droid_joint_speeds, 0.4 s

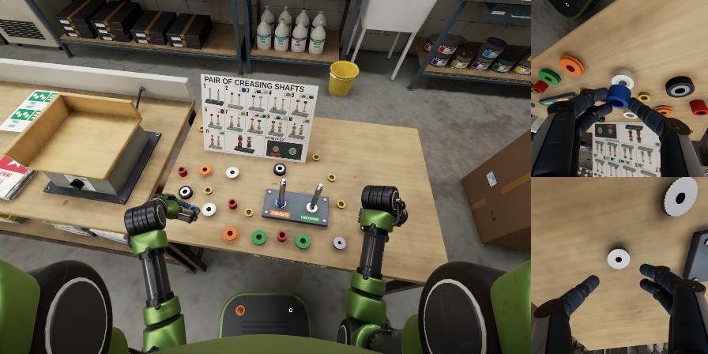R joints 15 -11 119 -39 -95 -94, 397 -378 81, 19 -4 -98, 26 97 1, 56, tips 0 -37 145, 12 36 146, -12 36 146. L joints 17 -20 127 2 -65 -135, 430 256 108, 31 -41 -86, 64 75 -13, 21, tips 0 18 144, 12 -23 147, -12 -17 146. Torso joints 706. Base. Head 0 58. Camera 100 -1 857, 52 0 -85, 0 -100 0

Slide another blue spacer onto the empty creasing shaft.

[0.00, 0.00, 0.00, 0.00, 0.00, 0.00, 0.55, 0.000, 0.000, 0.000, 0.000, 0.000, 0.000, 0.000, 0.000, 0.000, -0.84, 0.04, 0.27, -0.55, -0.40, 0.75, 0.95, 0.000, 0.000, 0.000, 0.000, 0.000, 0.000, 0.000, -0.003, 0.000, 0.000, 0.000, 0.000, 0.000, 0.00, 0.00]
